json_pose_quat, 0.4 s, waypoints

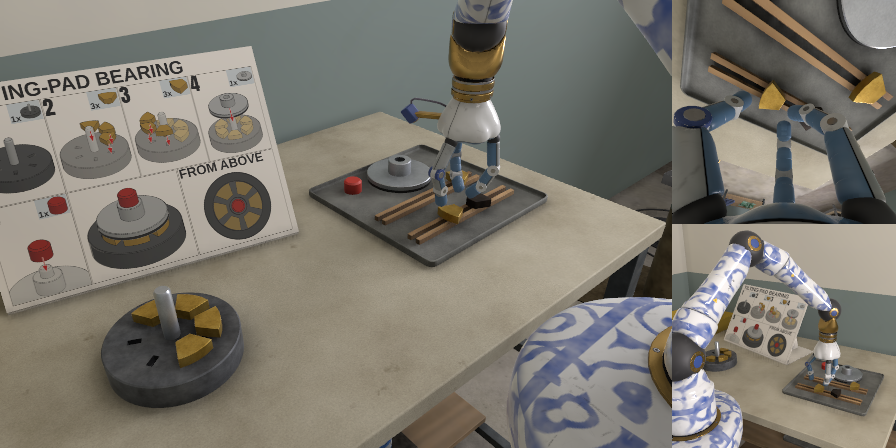R 515 -181 60, -1 0 -100, 2 -100 0, 34, tips 0 -49 146, 11 7 147, -11 6 147. Base. Camera 27 452 479, 67 -52 -53, -62 -78 -3
{"arm": {"position": [0.515, -0.181, 0.060], "rotation": [0.002, -1.000, -0.011, 0.004], "gripper": 0.034, "thumb": [0.000, -0.049, 0.146], "index": [0.011, 0.007, 0.147], "middle": [-0.011, 0.006, 0.147]}, "base": [0.000, 0.000, 0.000]}

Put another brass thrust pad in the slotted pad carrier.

{"arm": {"position": [0.517, -0.182, 0.030], "rotation": [0.002, -1.000, -0.002, 0.004], "thumb": [0.000, -0.048, 0.146], "index": [0.011, 0.006, 0.147], "middle": [-0.011, 0.007, 0.147]}}
